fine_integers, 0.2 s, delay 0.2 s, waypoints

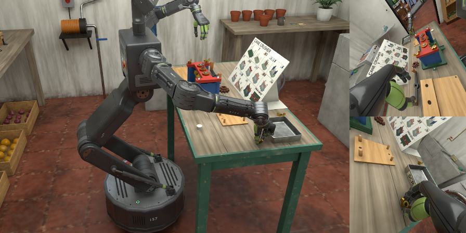R 439 -526 815, -2 0 -100, 79 61 -1, 14, tips 15 31 125, 24 61 126, 6 59 126, -10 40 66, -21 39 59. L 437 263 1061, -1 0 -100, -28 96 0, 45, tips 15 -17 124, 24 -77 125, 6 -77 125, -10 -40 66, -21 -39 59. Base. Camera -245 -1541 1615, 24 83 -50, 96 -28 0
43908,-52598,81520,-13742,-28090,135,1393,1491,3101,12477,2421,6063,12580,635,5924,12564,-974,4028,6625,-2097,3862,5941,43656,26254,106068,4515,-31035,-9,4534,1481,-1655,12415,2385,-7673,12517,625,-7707,12496,-1016,-4022,6571,-2113,-3935,5946,0,0,0

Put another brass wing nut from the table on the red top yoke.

43868,-52629,81691,-13837,-28056,134,0,1592,4366,12128,2318,5779,12425,636,5481,12316,-974,4028,6425,-2097,3912,5791,43643,26251,106073,4514,-31034,-7,4647,1461,-1567,12416,2380,-7660,12515,628,-7711,12492,-1025,-4018,6558,-2094,-3963,5943,23,-20,-10
